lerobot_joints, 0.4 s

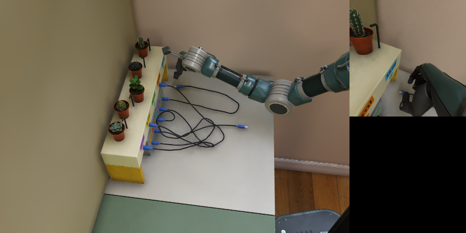R joints 26 22 24 76 -24 -79 84, 542 -587 129, 38 -12 -92, -30 -95 0, 12, tips 17 28 106, 17 66 108, 6 43 74, -10 40 65, -21 39 59. Torso joints 792. Base. Camera 632 421 1134, -4 -61 -79, -99 14 -5
{"j1.pos": 26.2, "j2.pos": 22.4, "j3.pos": 24.2, "j4.pos": 75.5, "j5.pos": -24.4, "j6.pos": -79.3, "j7.pos": 84.0, "grip.pos": 12, "thumb_x.pos": 17.5, "thumb_y.pos": 27.8, "thumb_z.pos": 106.3, "index_x.pos": 17.5, "index_y.pos": 66.1, "index_z.pos": 108.1, "middle_x.pos": 6.5, "middle_y.pos": 43.1, "middle_z.pos": 74.1, "ring_x.pos": -10.0, "ring_y.pos": 40.5, "ring_z.pos": 65.0, "little_x.pos": -21.1, "little_y.pos": 38.9, "little_z.pos": 58.9, "t1.pos": 791.8, "forward.pos": 0.0, "left.pos": 0.0, "turn_left.pos": 0.0}

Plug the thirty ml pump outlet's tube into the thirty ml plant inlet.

{"j1.pos": 15.8, "j2.pos": 24.1, "j3.pos": 29.0, "j4.pos": 71.4, "j5.pos": -14.6, "j6.pos": -60.8, "j7.pos": 79.0, "grip.pos": 14, "thumb_x.pos": 17.8, "thumb_y.pos": 26.8, "thumb_z.pos": 106.4, "index_x.pos": 17.4, "index_y.pos": 66.7, "index_z.pos": 108.1, "middle_x.pos": 6.5, "middle_y.pos": 43.0, "middle_z.pos": 74.3, "ring_x.pos": -10.0, "ring_y.pos": 40.4, "ring_z.pos": 66.0, "little_x.pos": -20.8, "little_y.pos": 39.1, "little_z.pos": 58.9, "t1.pos": 791.4, "forward.pos": 0.0, "left.pos": 0.0, "turn_left.pos": 0.0}
